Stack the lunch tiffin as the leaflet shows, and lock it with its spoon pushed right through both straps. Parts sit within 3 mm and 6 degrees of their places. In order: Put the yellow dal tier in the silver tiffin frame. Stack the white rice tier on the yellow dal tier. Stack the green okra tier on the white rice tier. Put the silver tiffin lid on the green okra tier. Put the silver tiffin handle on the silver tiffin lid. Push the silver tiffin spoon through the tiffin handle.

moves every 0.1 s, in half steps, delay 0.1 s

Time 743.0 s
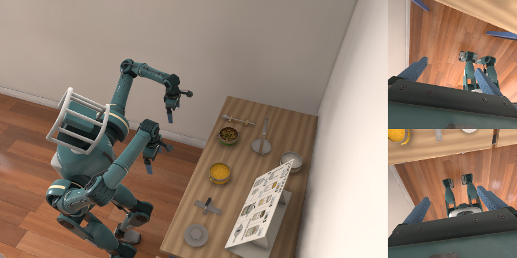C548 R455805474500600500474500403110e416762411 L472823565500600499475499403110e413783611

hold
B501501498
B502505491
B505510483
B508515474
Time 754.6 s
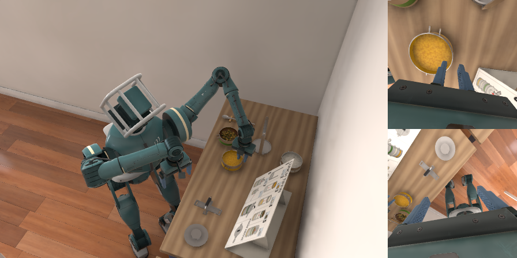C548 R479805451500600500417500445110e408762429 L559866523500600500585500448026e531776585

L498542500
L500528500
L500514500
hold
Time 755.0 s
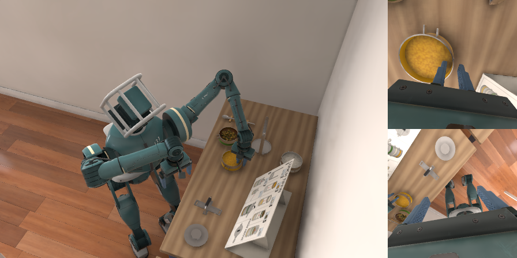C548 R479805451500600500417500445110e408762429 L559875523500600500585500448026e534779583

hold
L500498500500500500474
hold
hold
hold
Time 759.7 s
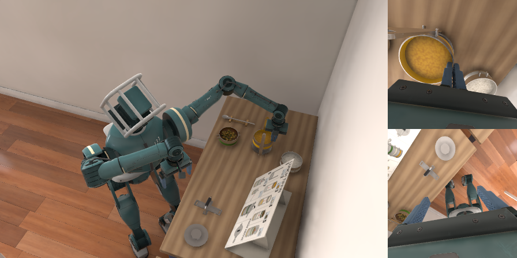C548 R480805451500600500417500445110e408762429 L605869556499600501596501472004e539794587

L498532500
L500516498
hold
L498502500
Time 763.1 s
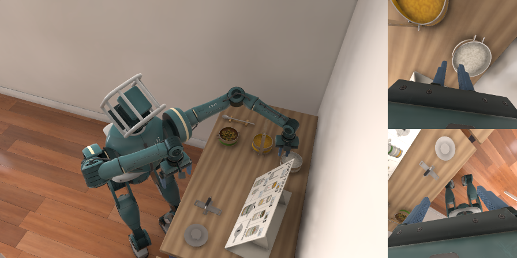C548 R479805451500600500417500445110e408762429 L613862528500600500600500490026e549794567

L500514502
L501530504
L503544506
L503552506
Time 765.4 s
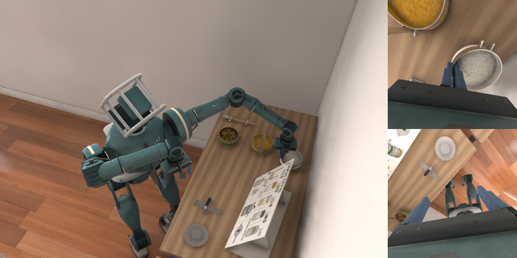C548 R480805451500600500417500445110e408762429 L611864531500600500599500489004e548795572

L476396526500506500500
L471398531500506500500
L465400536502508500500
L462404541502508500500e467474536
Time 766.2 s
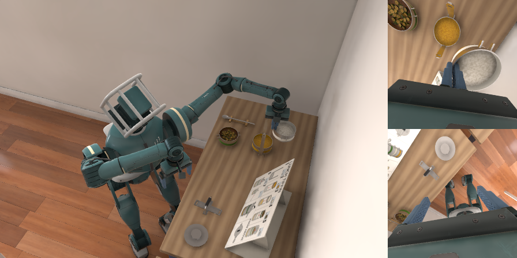C548 R480805451500600500417500445110e408762429 L595825548500600500598500479004e532785591

L434490568500506500500e428484556
L443504558500506500500e437494547
L460510541
L476510524
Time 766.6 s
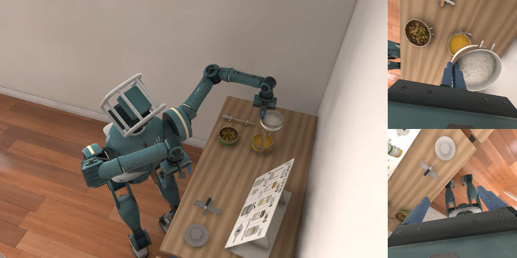C548 R479805451500600500417500445110e408762429 L583824560500600500597500475004e520783600

L487504510
L496500503500502500500
hold
L500496500500500498500
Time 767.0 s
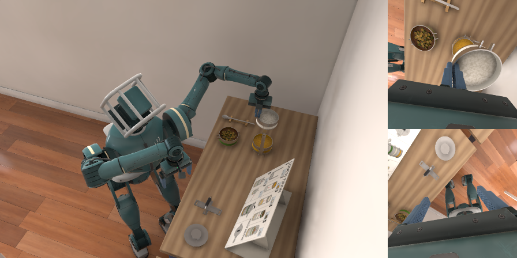C548 R480805451500600500417500445110e408762429 L580825564499600500597501474004e516783602

L500496500
hold
hold
L500504498500500498500
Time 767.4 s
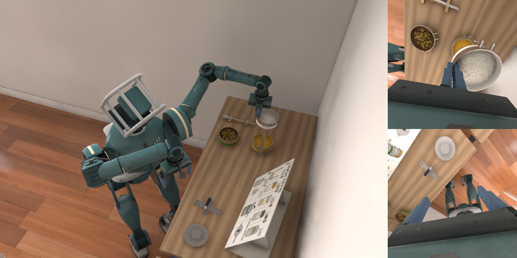C548 R479805451500600500417500445110e408762429 L580825564500600500597500474004e516783603

L500512498
L500526498499498496500
L499542496
L500560498
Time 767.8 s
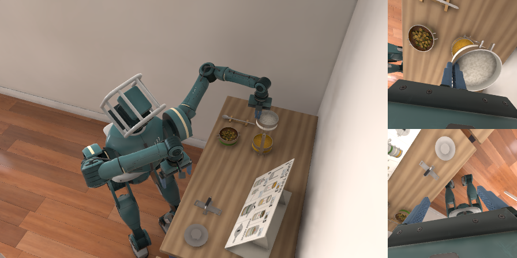C548 R480805451500600500417500445110e408762429 L580830563501600500597499475004e515785604

L500572498
L500580498
L500582498
L500578498
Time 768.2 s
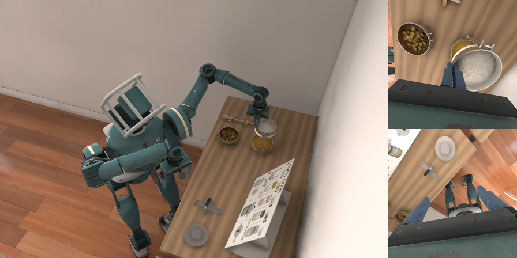C548 R479805451500600500417500445110e408762429 L580847563501600500597499475004e516788605

L500568500
L500548500
L500530500
L500516498
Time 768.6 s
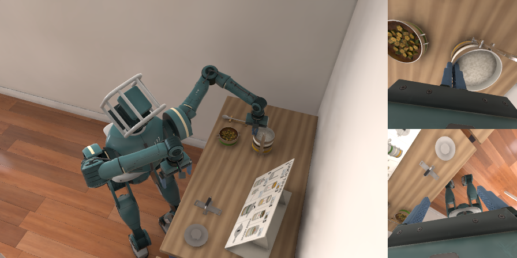C548 R480805451500600500417500445110e408762429 L579861563501600500597499475004e518790605

L500508498
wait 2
L500502500
L500502500500500500516
hold
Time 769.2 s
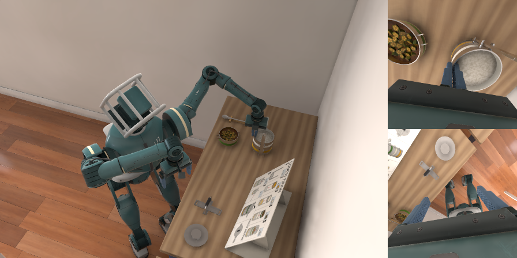C548 R479805451500600500417500445110e408762429 L579862563501600500597499475004e518790605

hold
hold
hold
hold
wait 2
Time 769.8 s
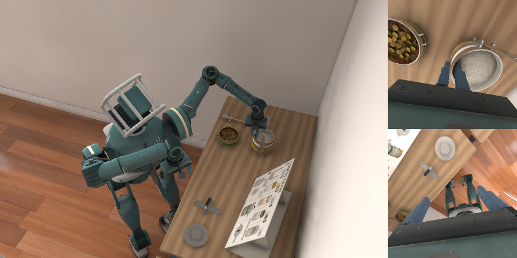C548 R479805451500600500417500445110e408762429 L579862563501600500597499475018e518790605

hold
hold
L500492500
L500484500500502500500
L498476500500504500500
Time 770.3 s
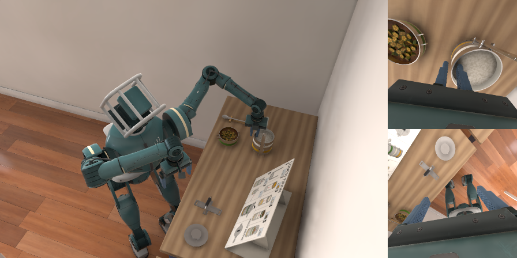C548 R479805451500600500417500445110e408762429 L579861563502600500597499475020e517790605

L494468499500508500500
L486462498500516502500
L480462499500524502506
L473468498500530500500
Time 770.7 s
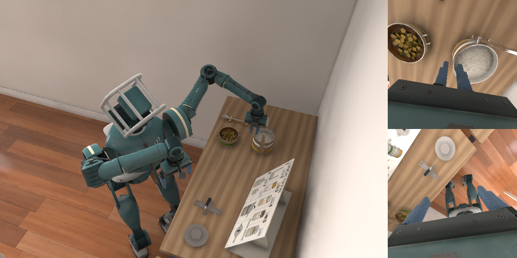C548 R479805451500600500417500445110e408762429 L578855563501600500595499468020e516789605

L469476497500534500500
L467484495500536500500
L465490496500538500500
L463498496500538502500
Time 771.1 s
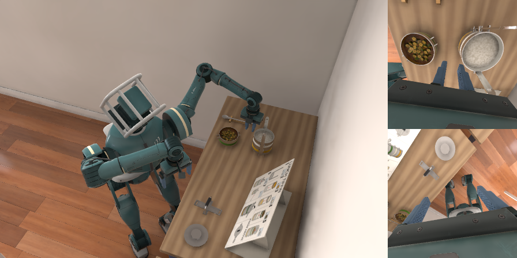C548 R479805451500600500417500445110e408762429 L571849562501600500584499445026e510788608

L461508498500536502500
L461516496500536500500
L461520496500538500500
L463524494498538502500e482516513
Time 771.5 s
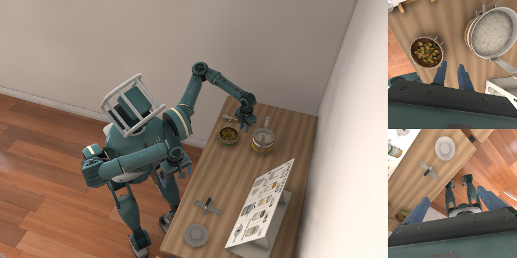C548 R479805451500600500417500445110e408762429 L562851561501600500561499421026e504789611

L463528494498536502500e482516513
L463530496500536500500e481512509
L463530496500536500500
L469526497500532500500
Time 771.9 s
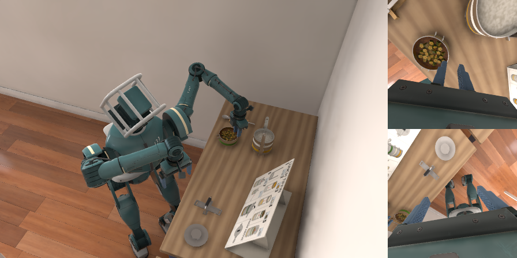C548 R479805451500600500417500445110e408762429 L553857560500600500536500407026e499792613

L475522498500528500500
L482518499500520500500
L488512498500512502500
hold
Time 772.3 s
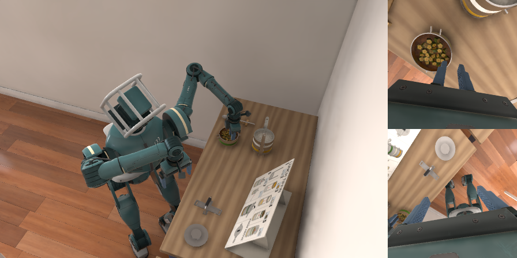C548 R479805451500600500417500445110e408762429 L548862560500600500519500402026e497793614

L498502500500502500500
L500500500
hold
hold
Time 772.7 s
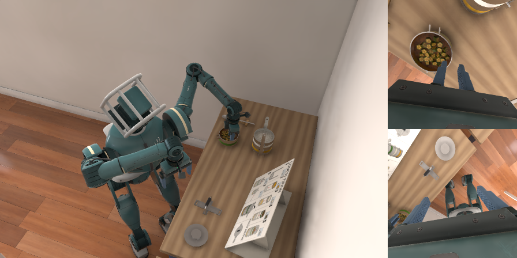C548 R479805451500600500417500445110e408762429 L548862560500600500516500401026e497793614

hold
L500512502
L503526504
L503540504500498500500
L501548504
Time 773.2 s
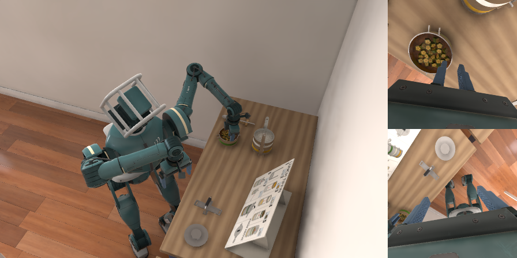C548 R479805451500600500417500445110e408762429 L548865560500600500517500401026e498793614

L500540502
L500526500
L500512500
hold
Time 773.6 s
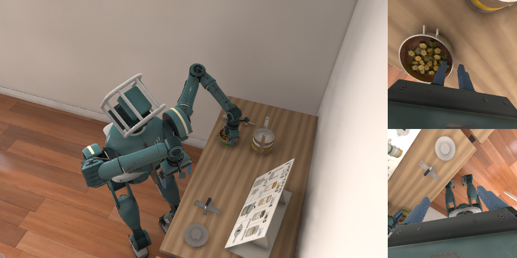C548 R479805451500600500417500445110e408762429 L548874561500600500517500402026e501794614

hold
L500500500500500500474
hold
hold
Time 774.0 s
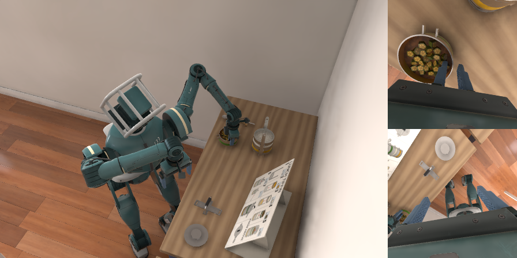C548 R479805451500600500417500445110e408762429 L548874561500600500517500402019e501794614

hold
hold
hold
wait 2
L502492500
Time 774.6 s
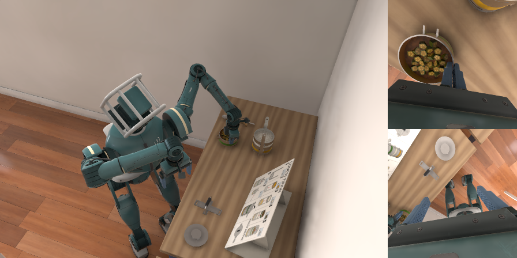C548 R479805451500600500417500445110e408762429 L548874561500600500517500402004e501794614

L506480499500496500500e498506502
L514460500502488500500
L522442500502482500500
L535424500500476500500
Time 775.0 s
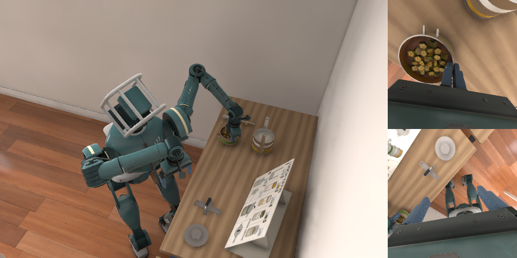C548 R479805451500600500417500445110e408762429 L550868560500600500523500403004e500794614

L544414499500468500500
L552412497502464500500
L558414496502464500500e541490481
L564418495500464500500
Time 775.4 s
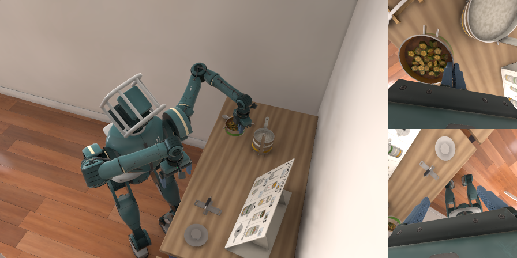C548 R479805451500600500417500445110e408762429 L563847560500600500550500413004e507791611

L568422497500462500500
L574428496502462500500
L578434495502464500500
L582440494500464498500
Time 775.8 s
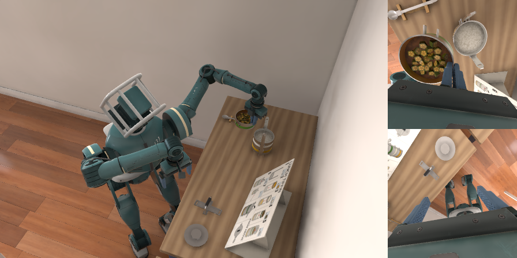C548 R479805451500600500417500445110e408762429 L577832559499600500570500429004e516789605

L585446496500462498500e554476446
L580458495502462500500e551472441
L574470494502464500500e549484443
L564488495500466498500e541494453
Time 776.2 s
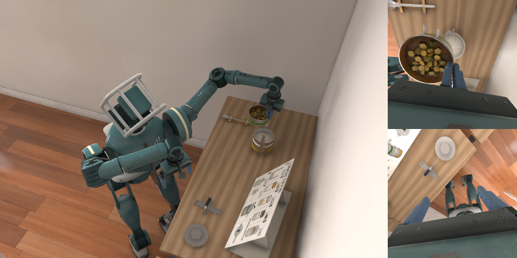C548 R479805451500600500417500445110e408762429 L595822557499600499588500452004e529785594

L550502496500468498500
L532510497502476498500
L518514499502484500500
hold
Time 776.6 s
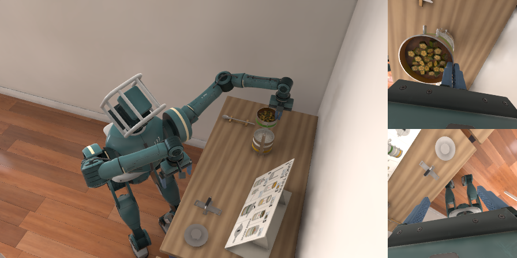C548 R479805451500600500417500445110e408762429 L605824557500600499596500473004e536785585

L502500500500498500500
hold
L498498500
hold
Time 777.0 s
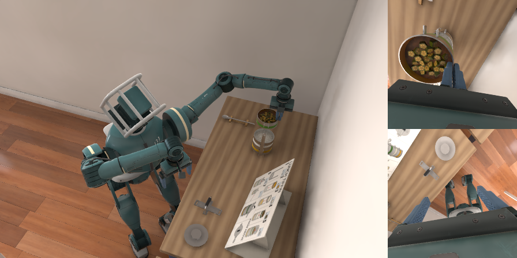C548 R480805451500600500417500445110e408762429 L605825557501600499597499474004e536785585

L498498500500500502500
L498502498
L500510498501500504500
L500526498
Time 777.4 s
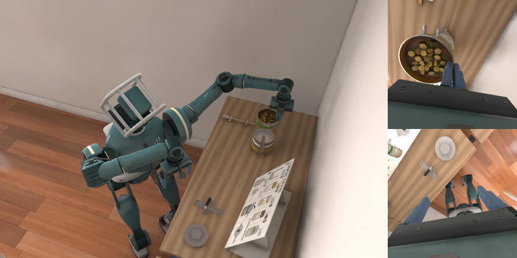C548 R479805451500600500417500445110e408762429 L605826557500600499597500474004e537785585

L500542498
L500560498
L500570500
L498572500
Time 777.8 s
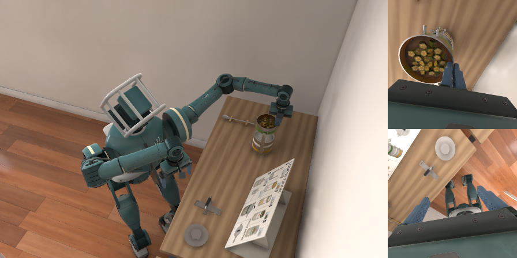C548 R480805451500600500417500445110e408762429 L606839556499600499597500474004e537791588

L498566500
L500550500
L500530500
L500516500
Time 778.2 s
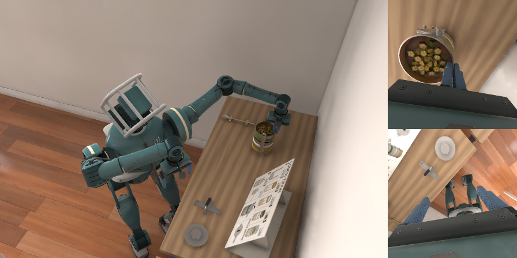C548 R479805451500600500417500445110e408762429 L605850556499600500597501474004e537794589

L500508500
L500500500500500502500
hold
hold
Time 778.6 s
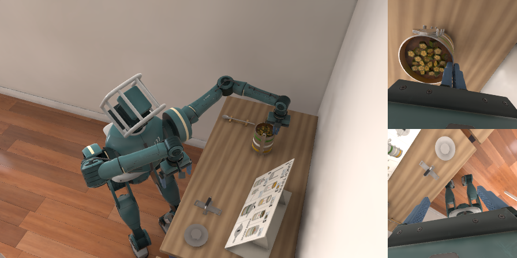C548 R479805451500600500417500445110e408762429 L605851557499600500597501474004e538795589

L500502500500500500516
hold
hold
hold
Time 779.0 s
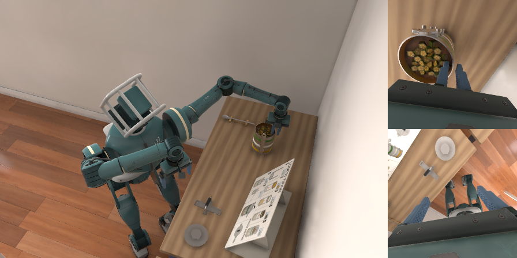C548 R479805451500600500417500445110e408762429 L605852556499600500597501474020e538795589

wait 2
R503504495500504500462 L500494500
R507510491500510500500 L498484498
R513522482500516500500 L496468499
R522534474500522500500 L491454495e493478497
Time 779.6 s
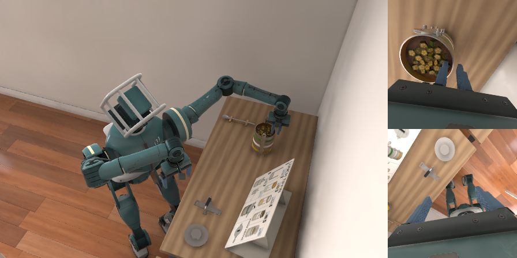C548 R480807450500600500414500449092e409763428 L605849556499600500597501474020e537794589

R529552465500528500500 L478440487
R532566460500534500500 L462434478
R532574458500534500500 L442438467
R530580461500534500500e522526488 L426450459500500500500
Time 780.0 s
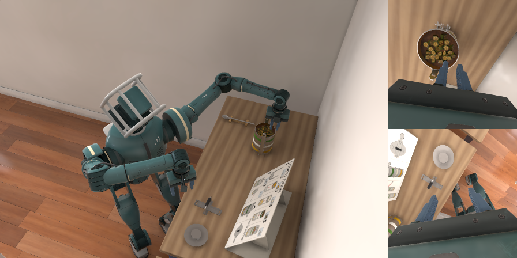C548 R486817443500600500406500467072e412766426 L600837553499600500597501474020e534788590

R527584465500534500500e523526490 L415466453
R525586467500534498500e522530488 L410482448500500500500
R525588469500534498500e522534488 L410498446
R522588472500534500500e527536491 L410512446500500500500
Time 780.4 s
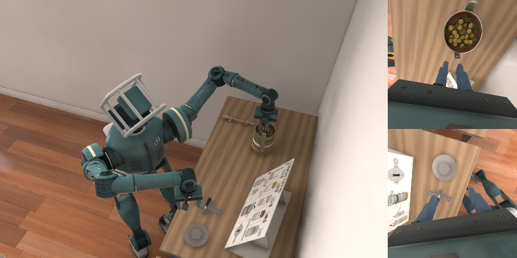C548 R492836435500600500400500493072e418773424 L582829543500600500597500474020e526782594

R520590474500534500500e527536491 L412528448
R518590477500534498500 L417542451
R517582479500530498500 L426550456
R513570484500526500500 L437552462
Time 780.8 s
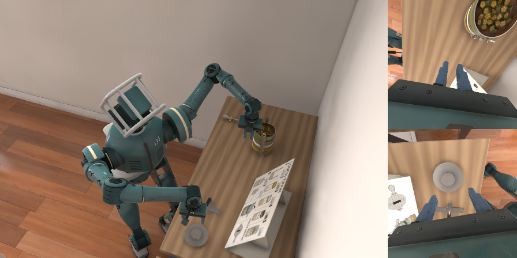C548 R497859428500600501402500522072e425784421 L561836530500600500597500474020e522779596

R508548489498518500500 L455542473
R505530493498512500500 L471530483500500500500
R504512497 L486516490
R502504500
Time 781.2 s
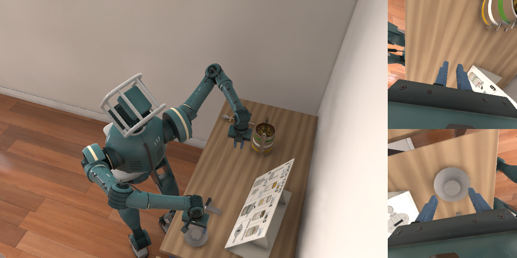C548 R499868426500600500406500534072e428788421 L552844525500600500597500474020e524780595

L500500500
hold
R498502500
R500514502
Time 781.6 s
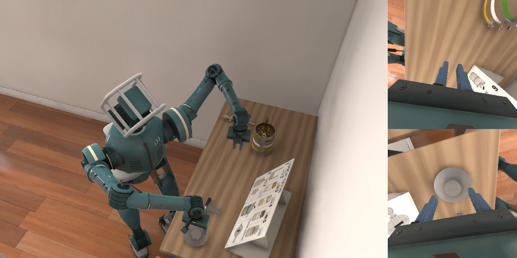C548 R499869426500600500406500534072e428788421 L552844525500600500597500474020e524780595

R500528502
R502542502
R502550502
R500544502
